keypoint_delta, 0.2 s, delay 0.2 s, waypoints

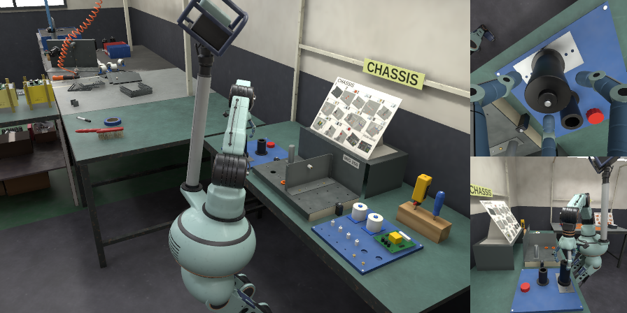R 39 831 1905, 0 100 0, 55 0 84, 77, tips 0 -47 146, 40 24 146, -40 24 146. Base. Camera 961, 0 45 89, 100 0 0

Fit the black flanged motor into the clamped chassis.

R500514500498500496501501504t500500500i500500500m500500500 B500500500
